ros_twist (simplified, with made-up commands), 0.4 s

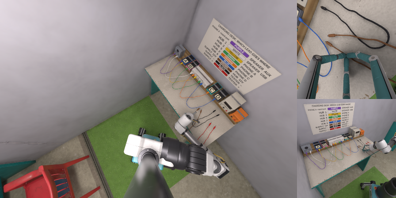R 395 -330 13, 44 -39 -81, -60 53 -59, 2, tips 0 -8 200, 7 2 199, -6 3 199. Base. Camera 27 5 1142, 35 9 -93, 24 -97 0

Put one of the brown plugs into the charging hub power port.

twist: {linear: {x: -0.019, y: 0.016, z: 0.060}, angular: {x: -0.08, y: -0.08, z: 0.03}}
gripper: {position: 0.029}
thumb: {thumb_x: 0.000, thumb_y: -0.023, thumb_z: 0.000}
index: {index_x: 0.028, index_y: 0.021, index_z: 0.001}
middle: {middle_x: -0.028, middle_y: 0.018, middle_z: 0.001}
cmd_vel: {linear: {x: 0.000, y: 0.000}, angular: {z: 0.000}}
